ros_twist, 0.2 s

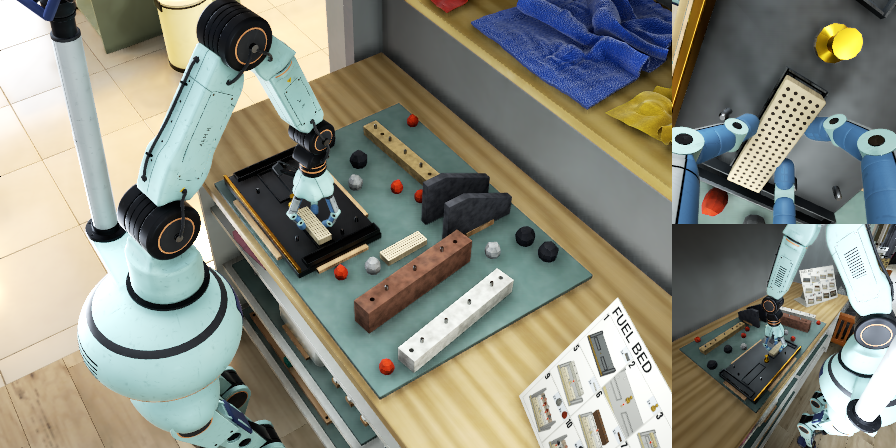R 346 61 56, -5 -1 -100, 100 0 -5, 40, tips 0 -31 147, 23 14 145, -23 14 145. Base. Camera -273 -1142 1436, 34 61 -72, 85 -53 -5

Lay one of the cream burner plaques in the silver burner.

twist: {linear: {x: 0.001, y: -0.001, z: -0.025}, angular: {x: 0.00, y: 0.00, z: 0.00}}
gripper: {position: 0.025}
thumb: {thumb_x: 0.000, thumb_y: 0.000, thumb_z: 0.000}
index: {index_x: 0.000, index_y: 0.000, index_z: 0.000}
middle: {middle_x: 0.000, middle_y: 0.000, middle_z: 0.000}
cmd_vel: {linear: {x: 0.000, y: 0.000}, angular: {z: 0.00}}
